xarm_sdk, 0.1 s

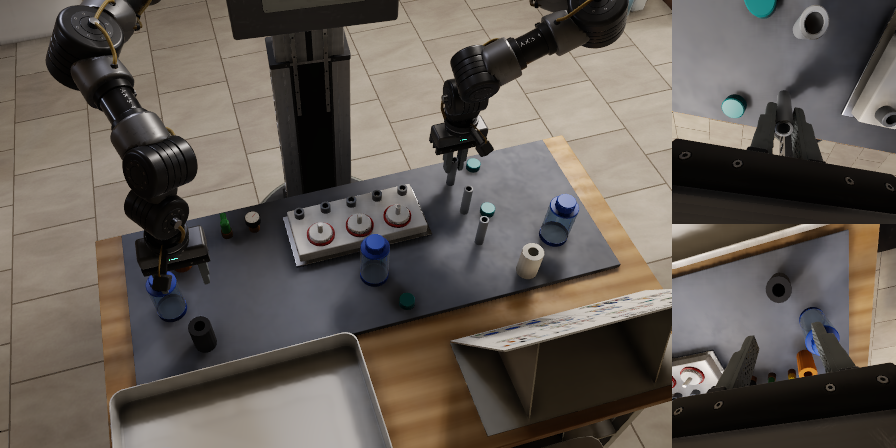R 642 -318 189, 0 0 -100, 10 -99 0, 63. L 372 258 74, 0 0 -100, 10 -99 0, 18. Base. Camera 1305 -131 1200, -59 8 -81, 16 99 -3
right.set_servo_cartesian([642.1, -317.6, 188.6, 179.9, 0.1, 5.8])
right.set_gripper_position(483)
left.set_servo_cartesian([372.5, 258.5, 73.7, -179.9, 0.0, 5.9])
left.set_gripper_position(140)
base.move(0.0, 0.0, 0.0)

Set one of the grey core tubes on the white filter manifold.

right.set_servo_cartesian([642.1, -317.6, 188.7, 179.8, 0.0, 5.7])
left.set_servo_cartesian([371.7, 258.2, 84.5, -179.9, 0.1, 5.8])
left.set_gripper_position(0)
